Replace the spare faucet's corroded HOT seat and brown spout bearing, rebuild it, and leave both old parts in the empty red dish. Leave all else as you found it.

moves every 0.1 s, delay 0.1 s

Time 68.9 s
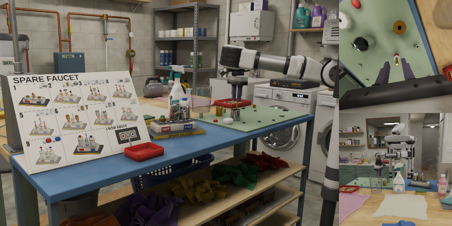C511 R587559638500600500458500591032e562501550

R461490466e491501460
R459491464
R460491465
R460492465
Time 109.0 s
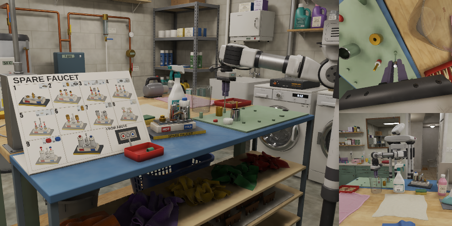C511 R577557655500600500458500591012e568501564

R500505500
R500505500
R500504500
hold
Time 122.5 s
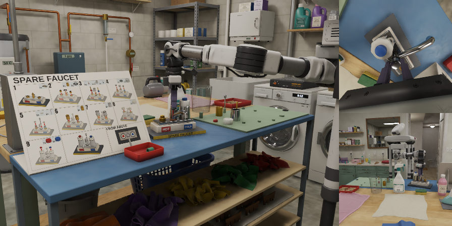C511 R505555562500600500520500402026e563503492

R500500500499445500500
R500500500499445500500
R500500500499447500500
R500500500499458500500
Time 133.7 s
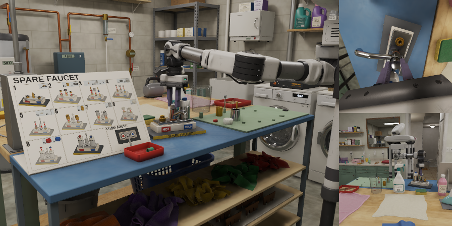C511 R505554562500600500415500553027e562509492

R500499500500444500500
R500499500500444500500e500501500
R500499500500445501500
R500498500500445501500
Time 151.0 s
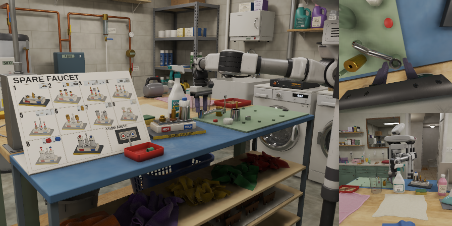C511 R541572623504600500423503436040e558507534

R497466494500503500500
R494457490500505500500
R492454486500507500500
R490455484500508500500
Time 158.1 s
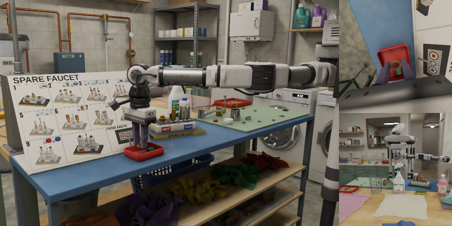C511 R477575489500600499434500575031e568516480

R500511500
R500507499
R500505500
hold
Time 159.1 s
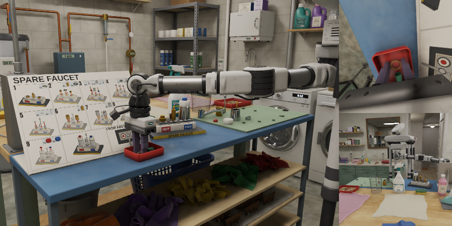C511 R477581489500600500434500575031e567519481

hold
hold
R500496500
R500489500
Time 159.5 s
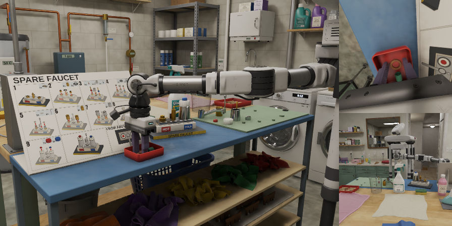C511 R477581489500600500434500575039e567519481

R501477500
R502464501
R509464509500499500506
R521478521
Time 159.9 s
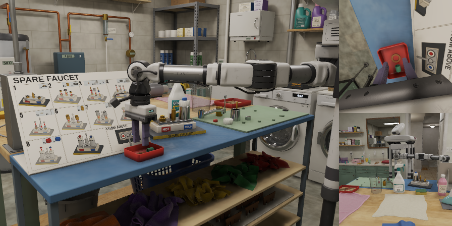C511 R478569489500600500434499575039e568514480

R532492530500498500500
R538498536500497500500
R540501538500497499500
R541502539500497499500e511505485
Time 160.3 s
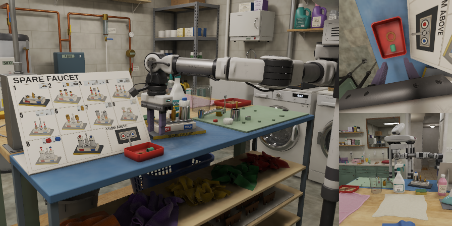C511 R492566503499600500431500573045e575511469

R540503539500497499500
R540503539501497499500
R541503538501497499500
R541502539501497500500
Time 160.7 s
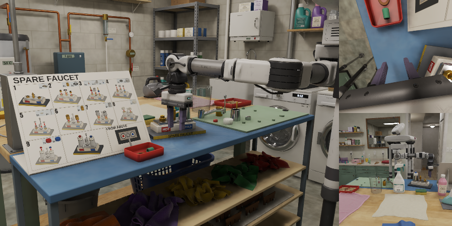C511 R509566520500600500428500569045e580512463

R540502539500497500500
R540503539500497499500
R540503540501497499500
R540502539501497499500
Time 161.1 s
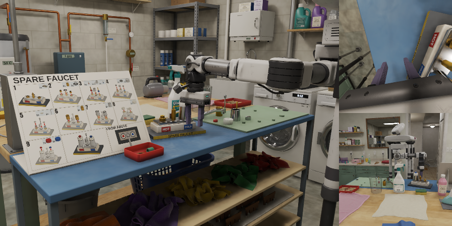C511 R527567537499600499425500566045e580512462

R540502539500497499500
R539502539500497500500
R539502538500497500500e487504516
R540502538
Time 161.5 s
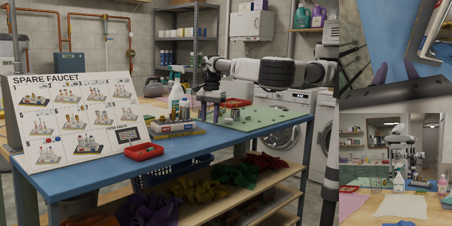C511 R544568554499600499422500562045e576511467

R540502538501498499500
R539502538501497500500
R539502538500497500500
R539501538500497499500
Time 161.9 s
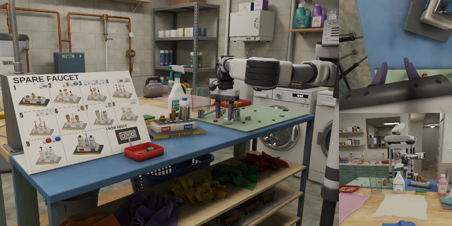C511 R561569570499600500419500559045e569512478

R540501539500497499500
R540502539501497500500
R539502538501497500500
R539502538500497500500e488502551
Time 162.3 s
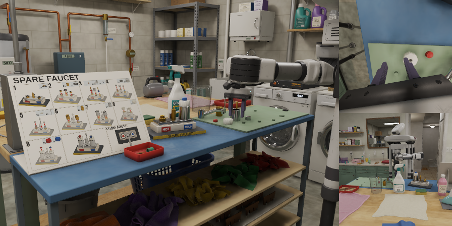C511 R579570587500600500417500555045e561511496

R539502538500498500500e491503554
R539502538501498500500
R539501538501497500500
R539501538500497500500
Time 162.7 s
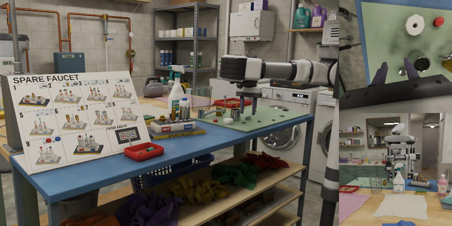C511 R596570604500600500415500552045e557511519

R539501539500497500500
R540502539501497500500
R540502538501497499500
R539501538501498499500e518504553
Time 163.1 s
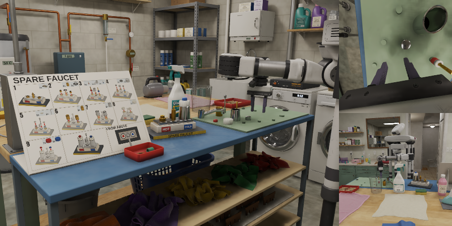C511 R614571621499600500412500548045e560510544

R539501538500498500500e522504553
R539502539500497500500
R539502539501497500500
R540501538501497500500
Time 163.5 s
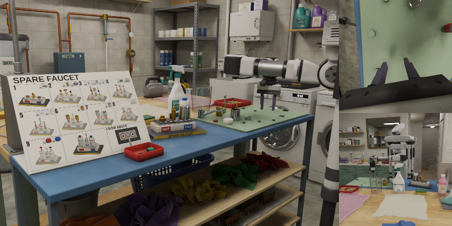C511 R631572638500600499410500544045e569511568

R540501538501497500500
R539501539501497500500
R539502539501497500500
R539502538501498500500
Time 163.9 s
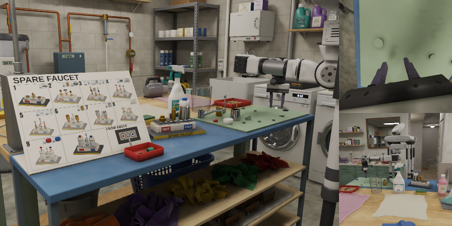C511 R648572655500600499408500540045e583511587

R538502537501498500500
R535504535501497500500
R527506527
R515508516
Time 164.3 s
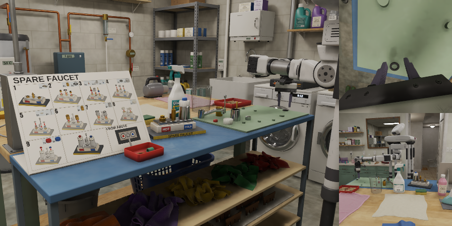C511 R665574670499600500407500536045e602512601

R505507507
R501504502
hold
hold
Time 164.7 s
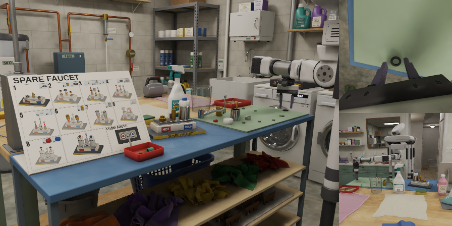C511 R667576673500600500407500536045e608514604

hold
R499503500
R499507500
R499509500
R500508500
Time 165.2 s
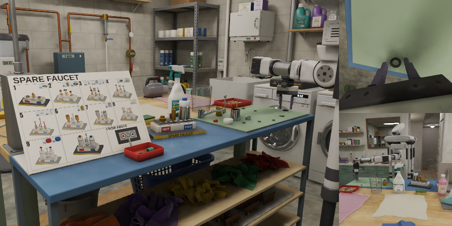C511 R667578673499600500407499536045e607514604

R500506500
hold
R500501500
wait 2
R500500500500499500460
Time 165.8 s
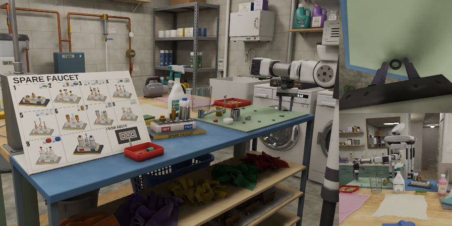C511 R667580673500600500407499536045e607516604

R500500500500499500460
R500500500500500500460
R500500500500500500461
hold
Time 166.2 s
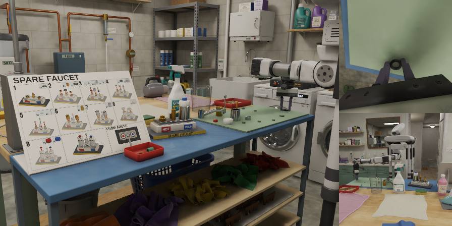C511 R667580673500600500407499536031e607516604

hold
R500496500
R500490500
R493483496
R483479488e481492490
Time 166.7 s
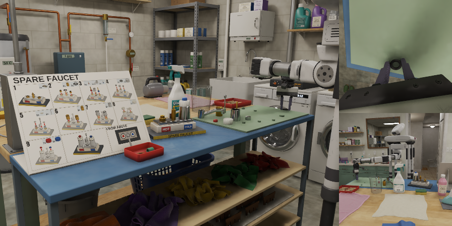C511 R667578673500600500407499536031e607515604

R471480480e469493482
R461486473
R456490470
R455491469
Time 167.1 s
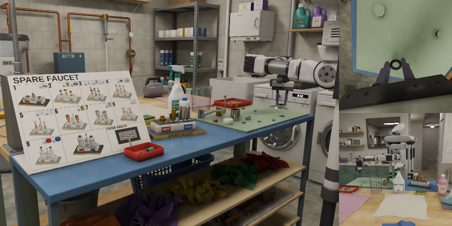C511 R655570665500600501407499536031e595511596

R455491468
R455491468
R454491468
R454491469
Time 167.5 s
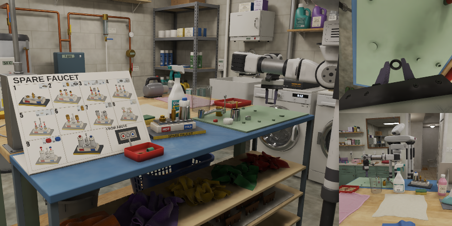C511 R636566651500600501407499536031e578509580

R455491469e473499457
R456491469e476499456
R455491469499500500500e479499455
R455490469
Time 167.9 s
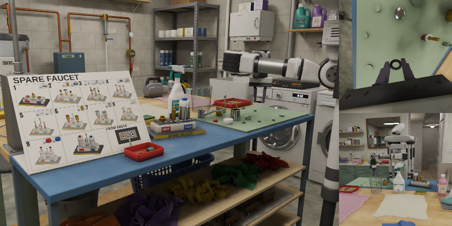C511 R616562637500600501407500536031e566507561

R455491469
R455491469
R456491469499500500500
R456491469
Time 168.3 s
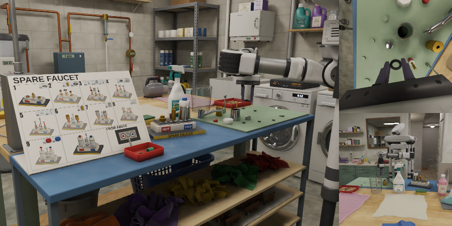C511 R596558624500600501407500536031e559506541

R455491470
R455490470
R456490469
R456491469e502501464
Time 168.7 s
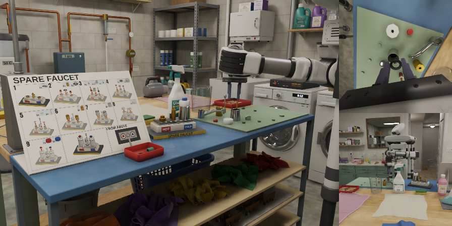C511 R576554610500600500407500536031e557505522

R455491469e503503467
R455491469
R456491469e507488470
R456491470e508481475
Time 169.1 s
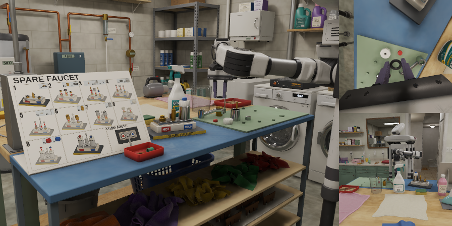C511 R557550597500600500407500536031e559506507

R455490470e507488479
R455490470e506494482
R455491469500500500500
R455491469
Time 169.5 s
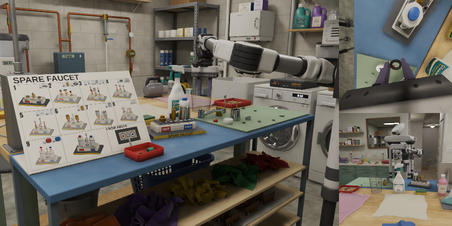C511 R537546583500600500407500536031e562501497

R456491469
R455490469
R457493471
R461499474
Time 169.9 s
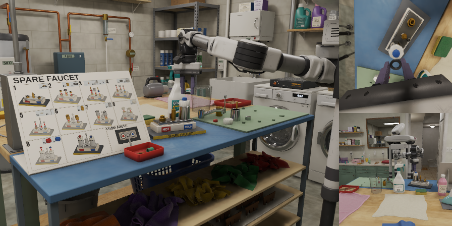C511 R517542570501600500407500536031e563499493

R471512480
R485531490
R495537497
R499529500
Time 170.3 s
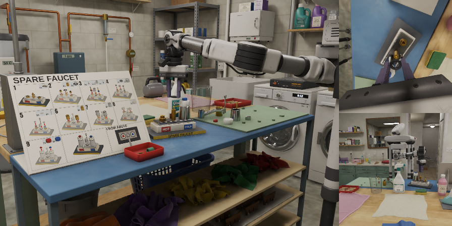C511 R505547561500600500407500536031e563502492

R500516500
hold
hold
hold
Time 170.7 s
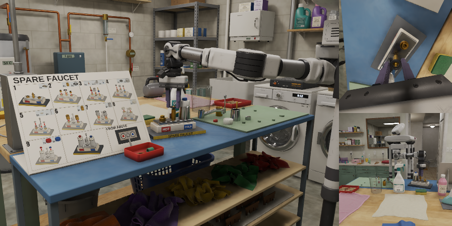C511 R505555561500600500407500536031e563506491

R500501501
R501502501
R501503501
R500504500
R500505500
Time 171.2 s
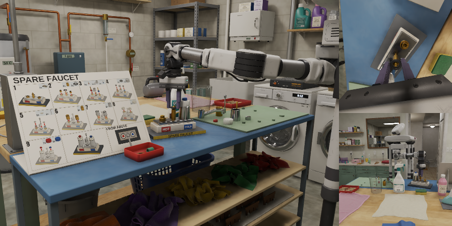C511 R505556561500600500407500536031e563507491

R500505500
R500505500
R500505500
R500506500
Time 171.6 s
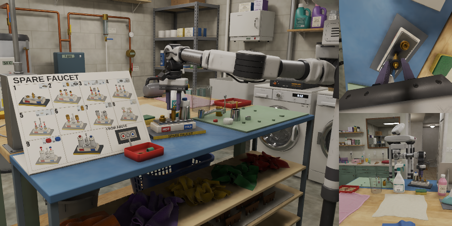C511 R505558561500600500407500536031e563508491

R500505500
R500505500
R500505500
R500505500
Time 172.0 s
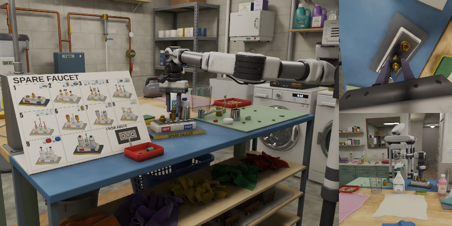C511 R505561561500600500407500536031e563509491

R500505500
R500505500
R500505500
R500505500
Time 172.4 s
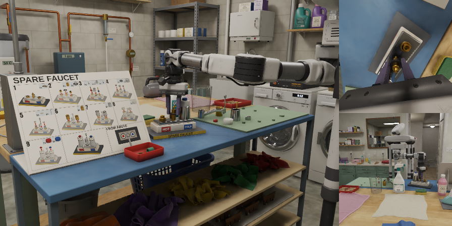C511 R505563561500600500407500536031e563510491

R500506500
R500506500
R500505500
R500505500
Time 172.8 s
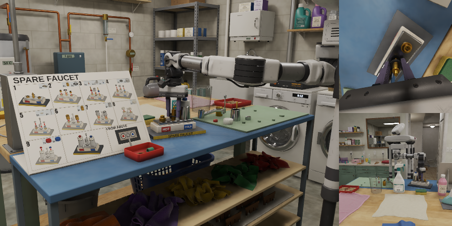C511 R505565561500600500407500536031e563511491

R500505500
R500505500
R500505500
R500504500
